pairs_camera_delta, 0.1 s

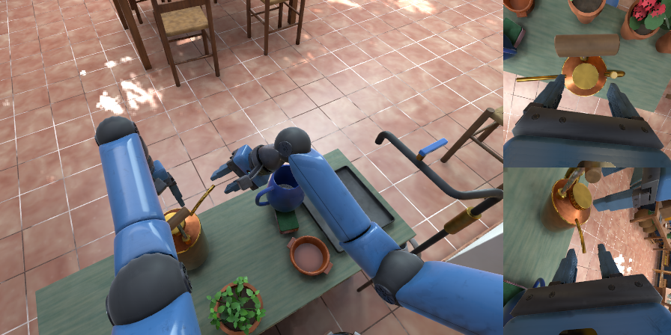R -73 36 712, -71 37 60, -65 -68 -35, 40. L -217 104 684, 19 75 64, -82 48 -32, 80. Camera 902, -2 -57 -82

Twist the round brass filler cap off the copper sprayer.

R: position x=+0 y=+10 z=+15 | L: position x=+0 y=+10 z=+15 rotation rx=-0.1 ry=+0.0 rz=+0.0
